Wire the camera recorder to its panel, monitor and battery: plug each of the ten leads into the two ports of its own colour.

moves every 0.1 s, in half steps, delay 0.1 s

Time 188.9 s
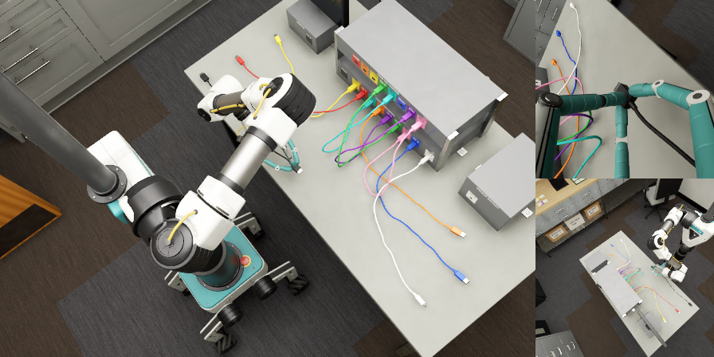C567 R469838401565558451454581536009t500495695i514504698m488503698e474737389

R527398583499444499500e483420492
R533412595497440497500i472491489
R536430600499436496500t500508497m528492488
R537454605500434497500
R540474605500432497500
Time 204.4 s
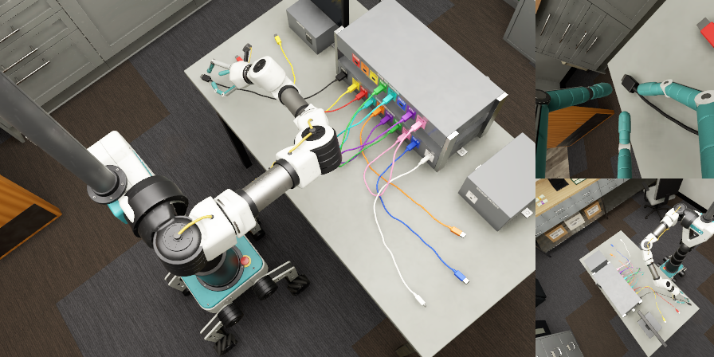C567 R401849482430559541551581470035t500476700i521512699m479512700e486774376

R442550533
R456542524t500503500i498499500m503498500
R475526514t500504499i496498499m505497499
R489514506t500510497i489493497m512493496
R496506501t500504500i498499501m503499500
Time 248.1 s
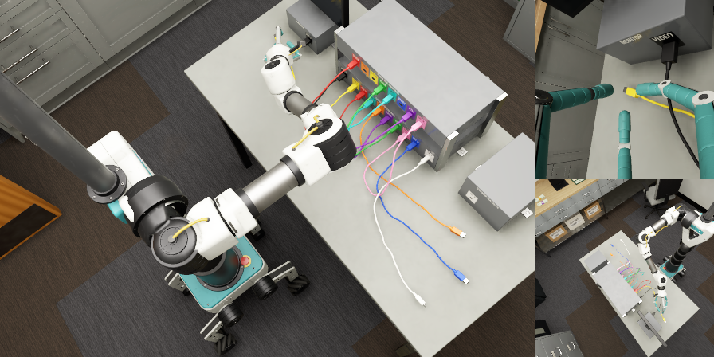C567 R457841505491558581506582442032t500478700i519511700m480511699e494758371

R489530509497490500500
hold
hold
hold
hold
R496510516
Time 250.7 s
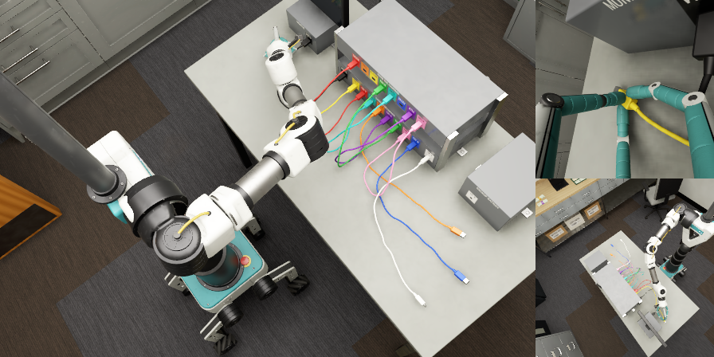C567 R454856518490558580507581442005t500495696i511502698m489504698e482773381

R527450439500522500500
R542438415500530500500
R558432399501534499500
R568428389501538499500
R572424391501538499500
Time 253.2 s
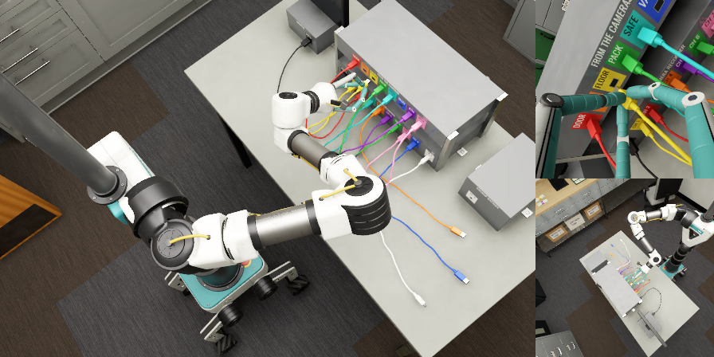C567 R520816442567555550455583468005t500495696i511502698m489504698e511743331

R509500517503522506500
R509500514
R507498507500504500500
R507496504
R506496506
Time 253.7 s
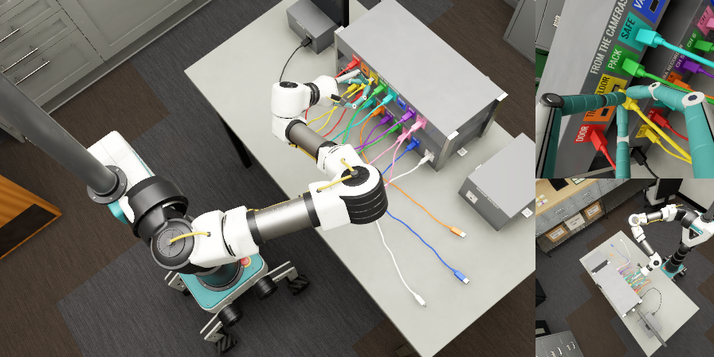C567 R522816444570556544450583473005t500496696i511502698m488504698e510744336

R504496507
R506498508
R510498510
R513498510
R513498510
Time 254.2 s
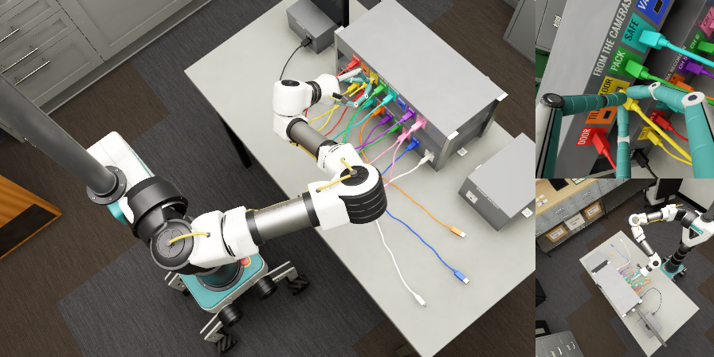C567 R524816445570556543450583473004t500497695i511503698m489505698e510744336

R513496510i472488487m527485487
R516496510
Rt500510496m526484487
hold
Rt500509497i471489487m525483488
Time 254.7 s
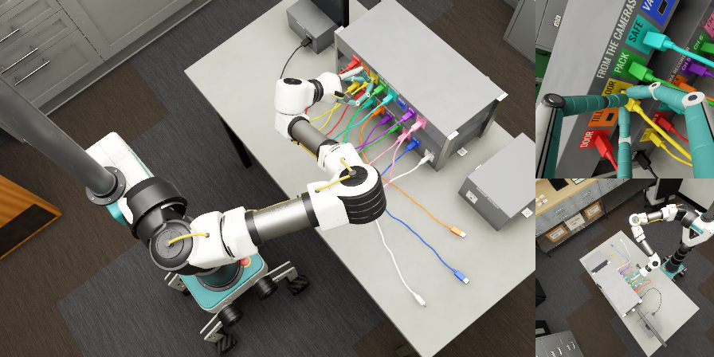C567 R524815445570557544450582473003t500499695i511502698m489506698e510744336

hold
R510500507
Rt500506498i477492491m520487491
R504502504t500502500i492497498m507496498
R500502500t500499500i501500500m500501500
R496502499t500498500m499501500
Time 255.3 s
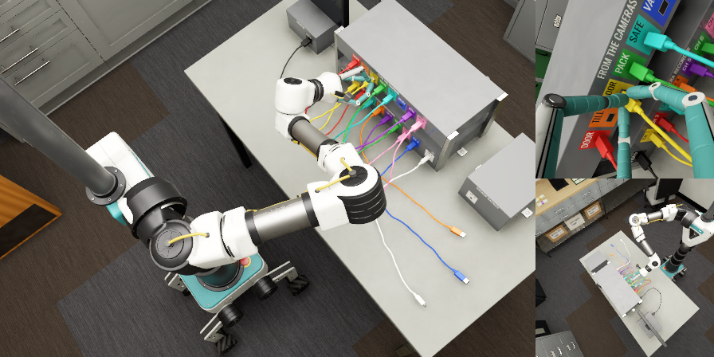C567 R525815446570556544450583473006t500499695i512503699m487507699e510744336

R492502497t500497500i501501500m499501500
R489502494t500497500i502501500m499501500
R487502493501500499500t500493501i504504500m497503500
R483504489506494489500t500488503i504505500m496503500
R479508485510488476500t500488505i498503501m502499501
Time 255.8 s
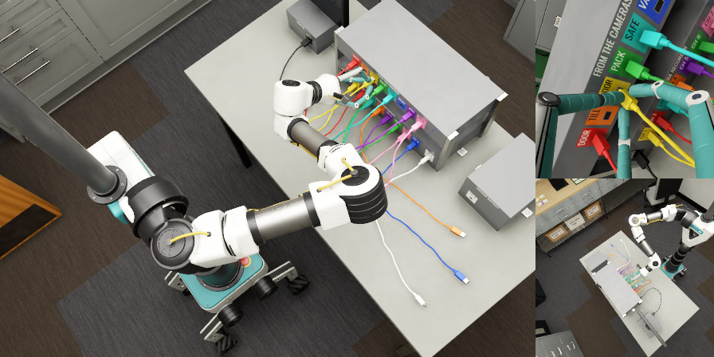C567 R523816445571555545452584474018t500489696i515506698m484509699e510745336

R472514480514484469500t500496503i495500500m504498500e507552479
R470516479515484467500t500506499i490496497m510494497e507570473
R477512486513488476500t500503500i500500501m502499500e504560479
Rt500503499i496498499m505497499
Rt500498501i504502502m497502502
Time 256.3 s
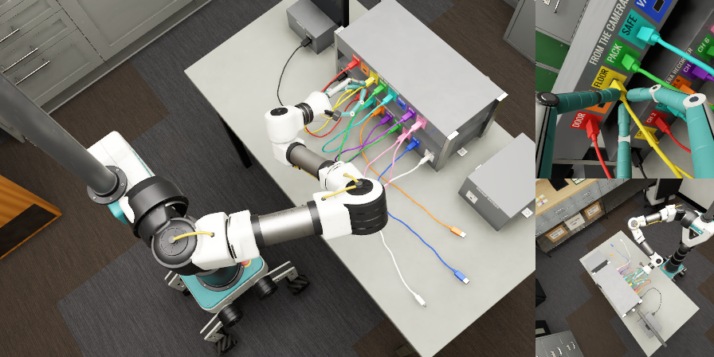C567 R519818442575536556471593478011t500487699i510505699m490505699e511756333

Rt500501501i500500501m500500501
Rt500502501i499500501m501500501
Rt500504500
Rt500504499i495497498m506497498
Rt500509497i489493496m512493496
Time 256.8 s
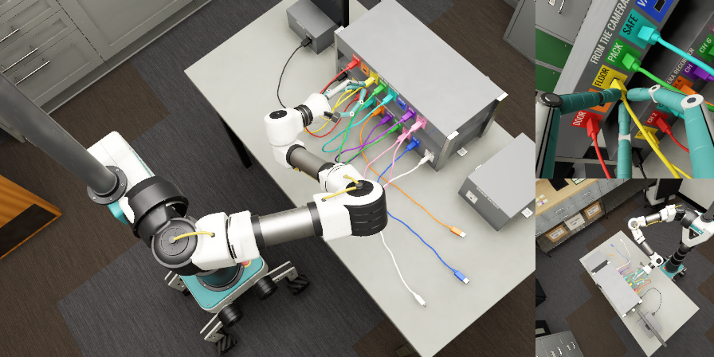C567 R519818442575536556472593478004t500490699i506504698m493504699e511756333

R500496503t500507498i492495497m509495497
R504496504t500507498i492495497m509495497
R510492507t500508497i490494496m511494496
R516490510500498500500t500509497i488493495m512492495
R521486513t500510496i487492494m513491494
R527486515i486491494m515490493
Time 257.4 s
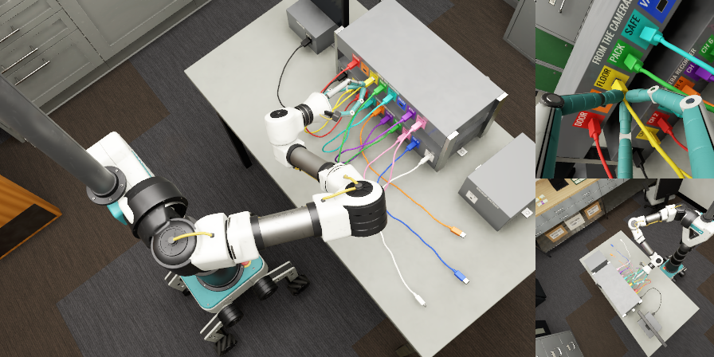C567 R519817442574536557472593478003t500493698i506505698m493505699e511755332

R530490515t500510497i485490494m516489493
R531490517
hold
hold
R530496515
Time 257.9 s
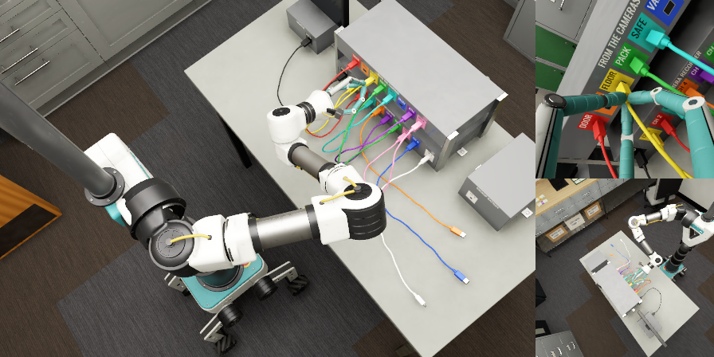C567 R520815443573537557471593477003t500497697i506508698m493508699e511754331

hold
hold
R531498514
R534502511
R537502514
R531500514
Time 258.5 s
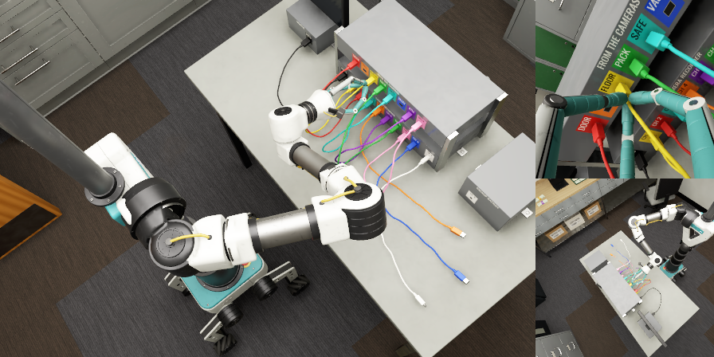C567 R521816443573537557471593477003t500497696i506509698m493509699e511754330

R533498515
R535496518
hold
hold
R514498508t500505498
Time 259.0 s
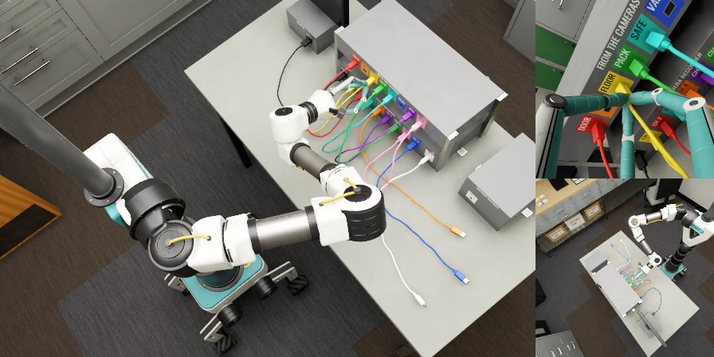C567 R521816443573537557471593477004t500498696i506510698m493509699e511754330

R497498500t500501500i490488496m511488495
R492498497t500492502i500494499m501494499
R490496496t500488503i507499501m494499500
R490492496t500488502i508501501m492501500
R490492496i508502501m493502500
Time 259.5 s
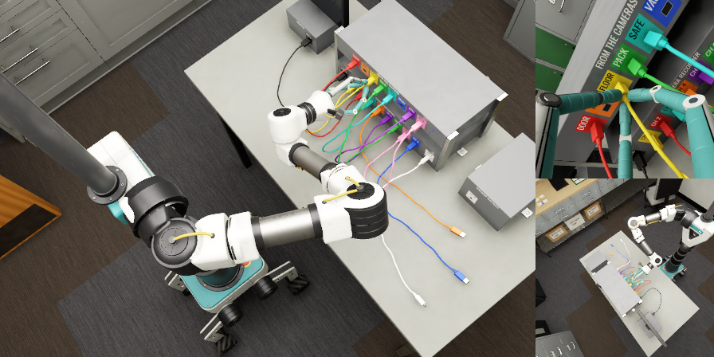C567 R521816442574536557472593478017t500484699i512507699m487507699e511755331

R487486493i503501501m497502501
R486478492500502500500t500497500i504503500m497502500e501484496
R486468489500506500500t500496500i506504500m497502500
R487460484499512501500i504502500m497502500
R496454467497520503500
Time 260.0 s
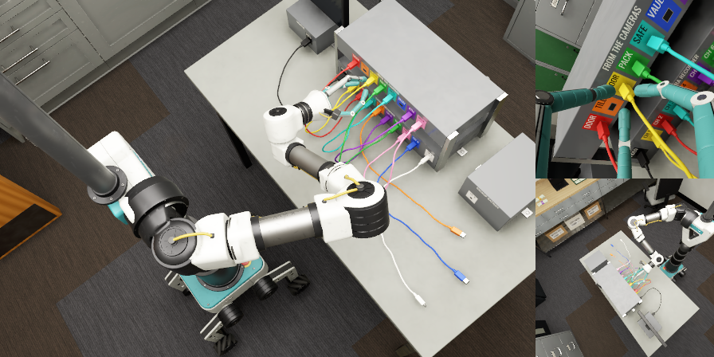C567 R519810440576537553470593479030t500479699i519511699m482510699e511753331

R508452446496530504500
R529462419496540507500
R549474402496548507500e506490469
R563494391496550510500e506498460
R569512388496550510500e506506455
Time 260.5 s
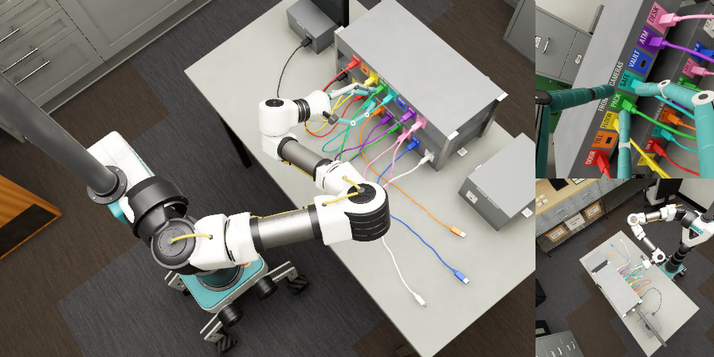C567 R527805422586542530461591486030t500479699i519511700m482511699e512750327

R570530387497550508500
R570544389497550508500
R569554394497548508500
R570558395499548510500
R568560395500546508500e501524450
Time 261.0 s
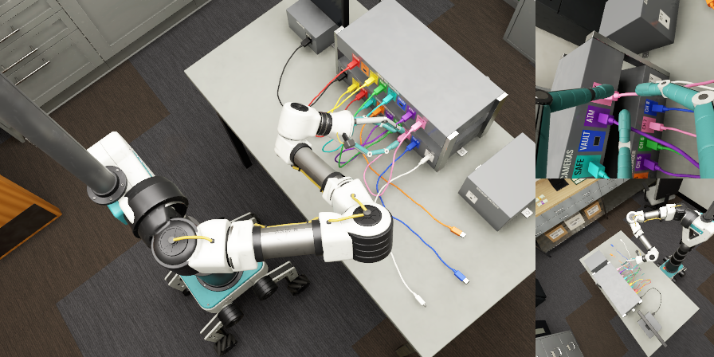C567 R543815396587549498451587501030t500479699i519511700m482511699e513755317

R569562394500546508500
R569560394501546507500
R572560394503546508500
R570560395503546508500
R568562398503544508500
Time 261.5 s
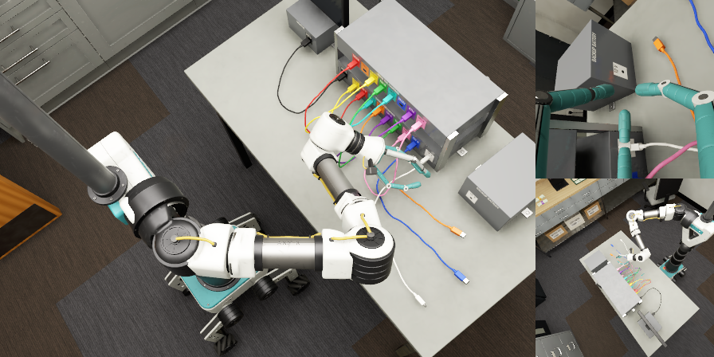C567 R558830371578555469449584520030t500479699i519511700m481511699e512761307

R558562414504540507500e496520479
R546562431503536506500
R530556456503526503500
R514548477503518503500
R504528493
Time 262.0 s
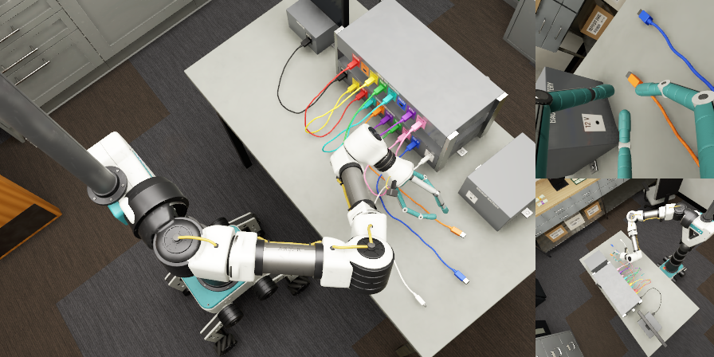C567 R567843355566558453452581534030t500479699i519511700m481511699e512766305

hold
hold
hold
R510508490
R525522477
R544538465
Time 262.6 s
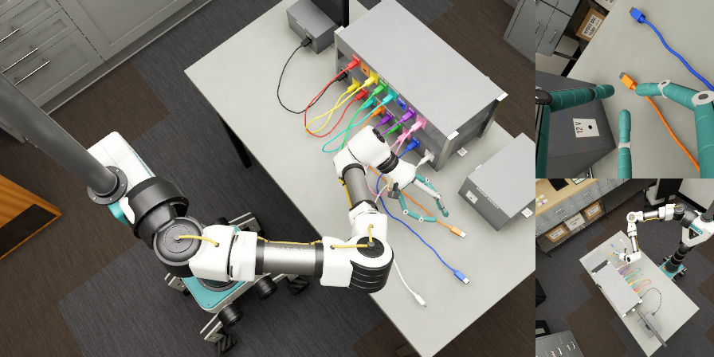C567 R569847354565559452452581535030t500479699i519511700m481511699e511767305

R554548457499498499500
R548546463
R537538472t500502500i497499500m502499500
R520524483t500501500i497498499m503498499
R507512493t500507498i489494497m510494497
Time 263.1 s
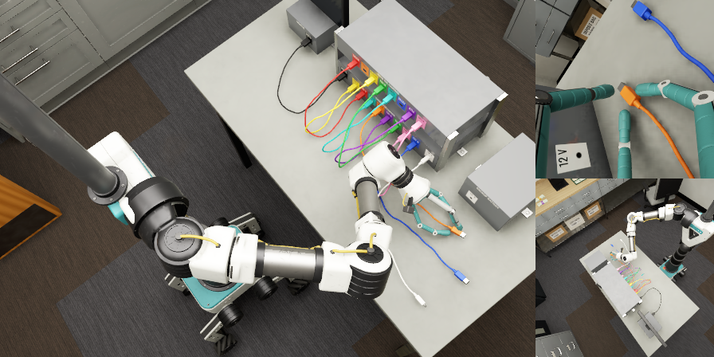C567 R579856347566558452452581534027t500480699i518510700m482510699e510771303

Rt500503500i497498500m503498500
Rt500507501i498499501m502499501
Rt500501500i496498499m504499499
R497498500t500508496i485492494m514492494
Rt500514493i477487489m523487489
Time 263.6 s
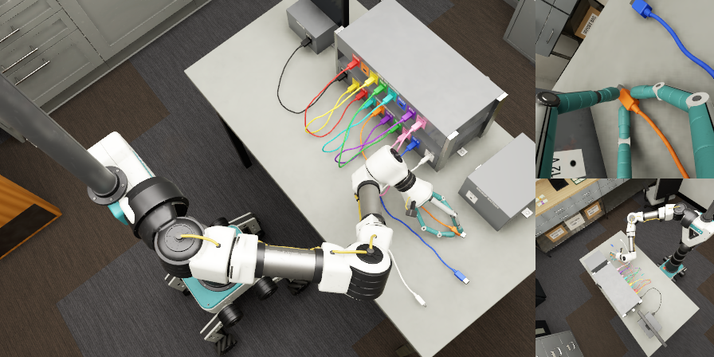C567 R579857346566558452452581534012t500488697i512505698m488505698e510771303

Rt500514494i476488489m524488489
Ri477491490
R497494500t500508497i476491490
R496484501500498500500
R493468504500494500500i476492490m524491490
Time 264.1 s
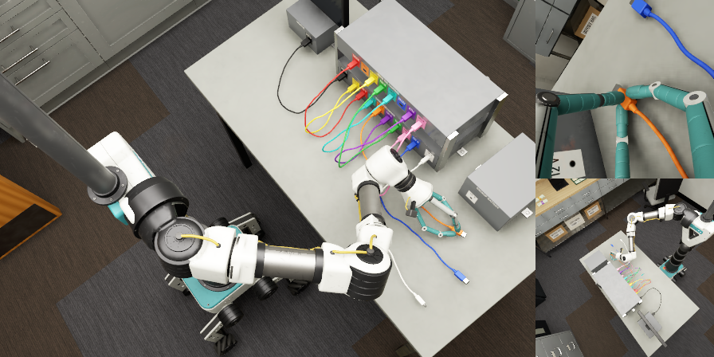C567 R579857346566558452452581534007t500493695i511502697m489503697e510771302

R483448514500486500500e503470477
R472432528500480500500m524492490
R452426554499472499500
R435426577500466497500
R421434594500462497500
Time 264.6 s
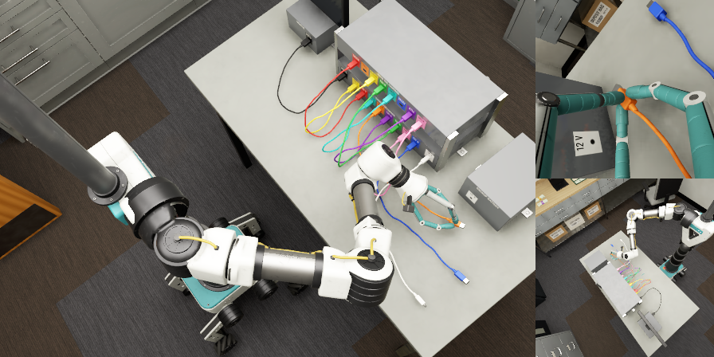C567 R574845353572558462448581527007t500493695i511502697m489503697e511765298

R414440603499460499500m525492490e506476517
R413442608499462499500t500507498i475493490
R413440608499462499500
R414438603499462499500i475493489
R415434602500462500500
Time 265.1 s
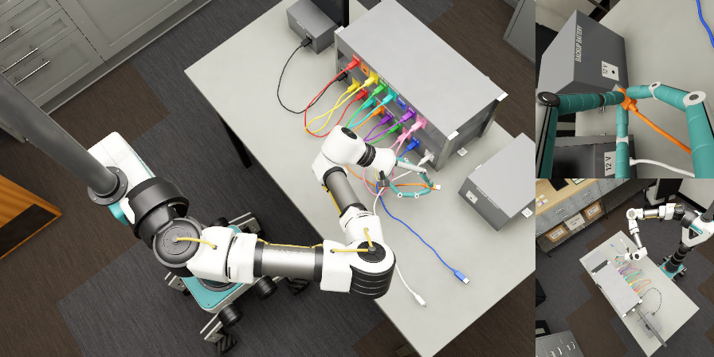C567 R555831379581557486444582509007t500493695i511502697m489503697e512760305

R417430601501464499500t500512496i475489489m525489489e504470541
R417428603501464499500
R417430603501464499500m526489489
R417432603499462499500i474489489
R417438606501462499500
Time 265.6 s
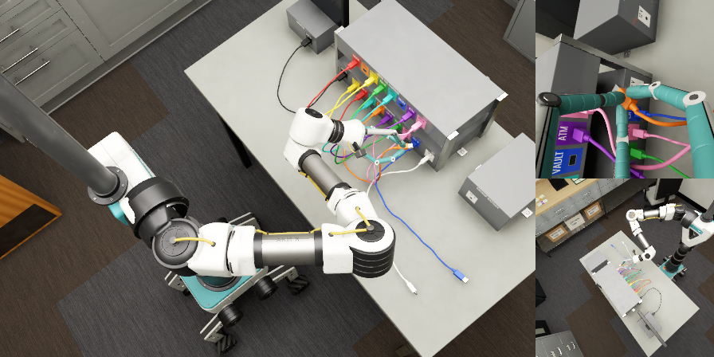C567 R540818400582557507444582495006t500494695i511502698m489503697e513754315

R414444609501462499500t500511496e497470554
R413454611501460499500e495474557
R411466612500460497500t500511496i473489488e493478558
R414486615501458499500e490490561
R423500615501458499500
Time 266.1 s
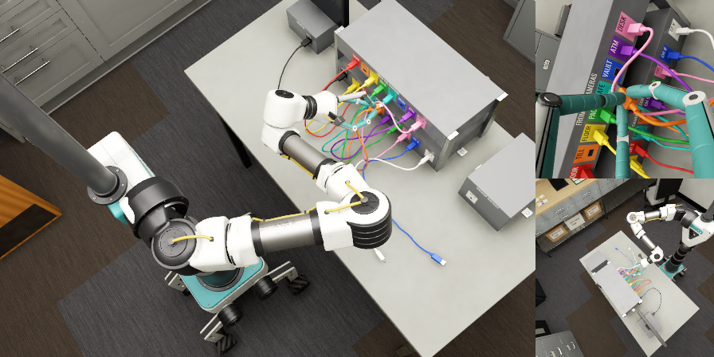C567 R522808426577556530448583479005t500495695i511502698m489503698e511749330

R444518608501460499500
R466528593501466499500
R490536569501474499500
R507534544500482500500
R510524521
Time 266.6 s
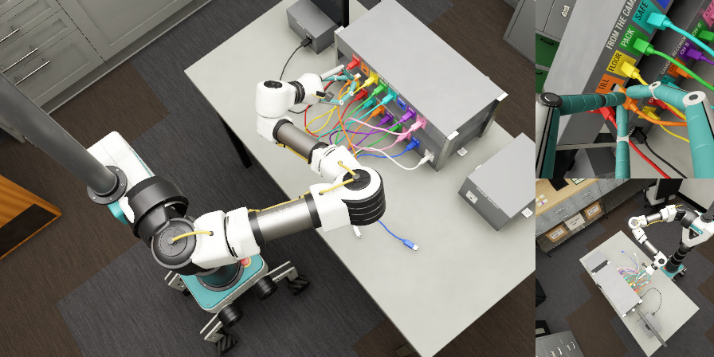C567 R512813448568555549456584468005t500495695i511502698m489503698e510752338

hold
hold
hold
R504498504504500504500
R510500507506502508500
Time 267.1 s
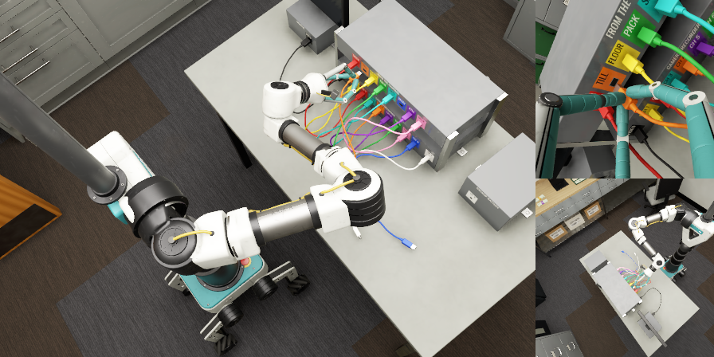C567 R514816450566555551455583467005t500495695i511502698m489503698e510753337

R513500510
R510500510
R507498510
R506498508
R506498506
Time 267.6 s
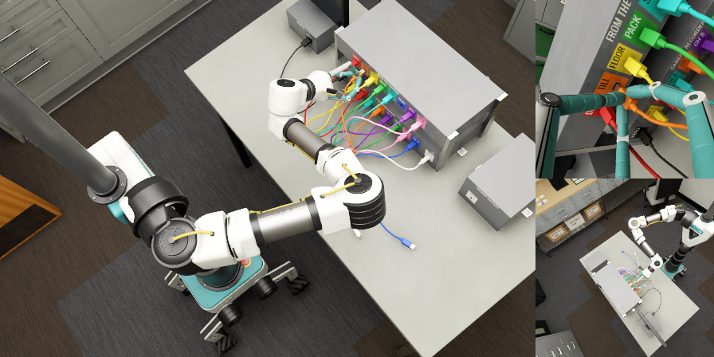C567 R516816451565556551453582469005t500495695i511502698m489503698e510753336

R506498506
R507498507
R509498508
R509498508
R511496508
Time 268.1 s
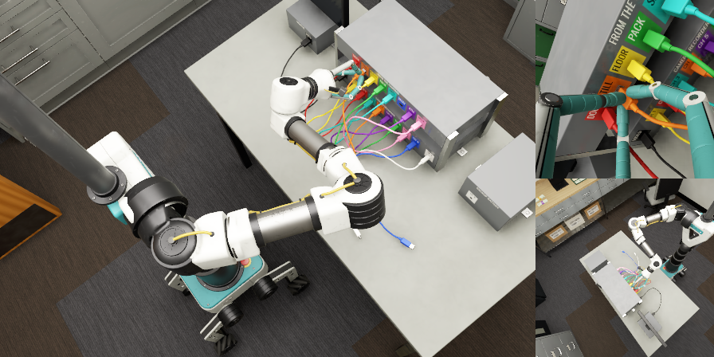C567 R518816452564557551453582469005t500496695i511503698m489504698e510753336

R513496510
R514496508
R511496508
R510498507
hold
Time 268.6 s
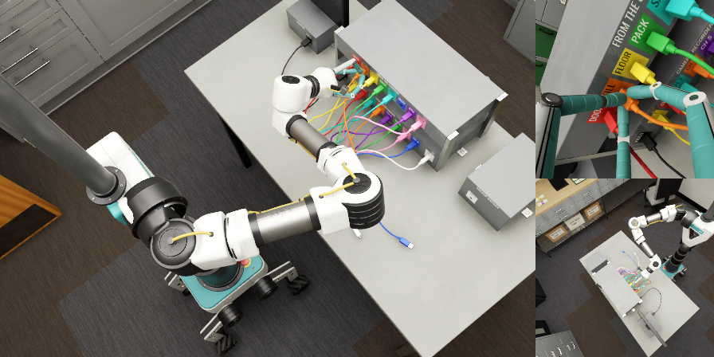C567 R519816453564557551453582468005t500497694i511503698m489505698e510753336

hold
hold
R509498506
hold
R510498507
R510498507
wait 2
R503498503t500507498i476489490m524488490
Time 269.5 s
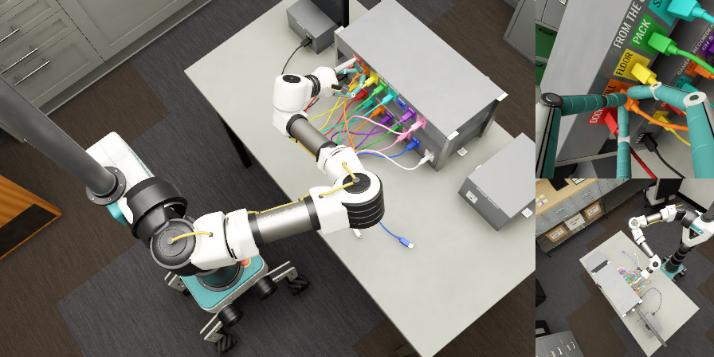C567 R519816453564557551453582468005t500497694i511503698m489505698e510753336

R497498497t500498501i487496495m512494495
R493498496t500487504i501503500m499502500
R491498494t500485504i505506501m494505501
R491496494t500487504i506508502m494505502
R489494494t500495501i506508501m495504501
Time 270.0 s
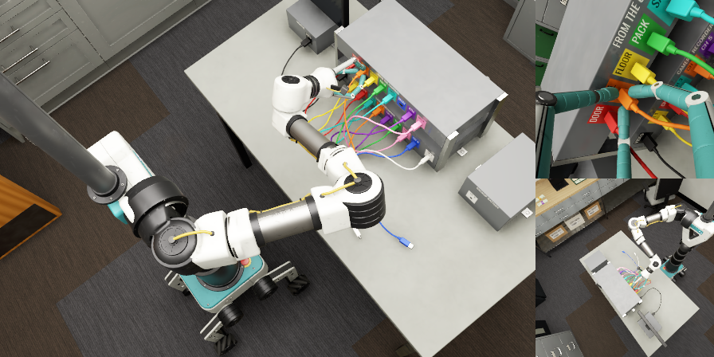C567 R519815453565556552453583469023t500481699i514507699m484509700e510753336

R487488493i505507502
R486480492500502500500i505506501m498502500
R483470489500506500500i505505501m501500500
R480462483500514500500i503502500e497478511
R477458469500526500500i499498500e493474524
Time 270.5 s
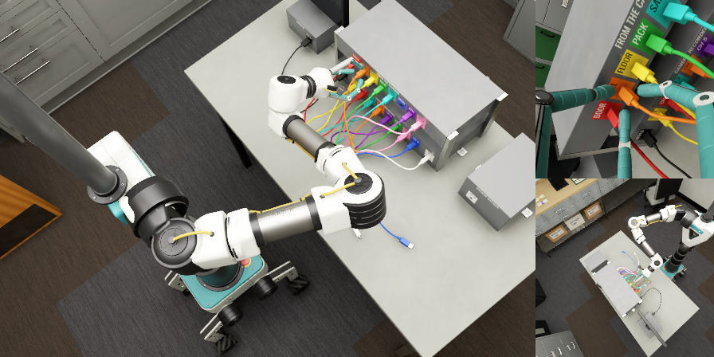C567 R516811450567556548451582471030t500480699i520513700m483510700e510751336

R473456451499540499500i497497500
R473462425497552500500
R473476405497562500500e486484542
R477496390497566500500e485466541
R480510384497570500500e482448541
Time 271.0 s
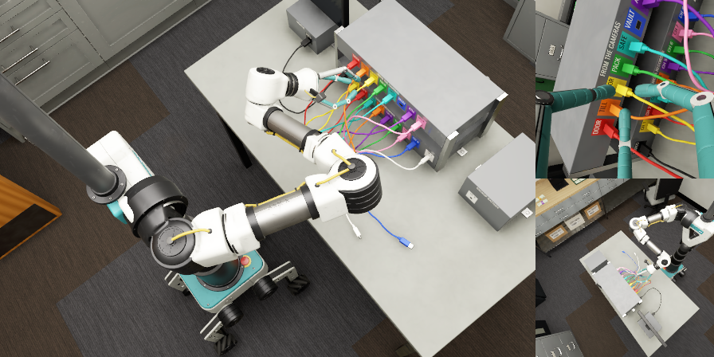C567 R512806432579557522444582489027t500480699i517511700m483510700e507746344

R481528383497570500500e480444540
R484540383497570500500e479442535
R487550383497568500500e475446537
R487558383496568501500e476452533
R488560384497568503500e476456530
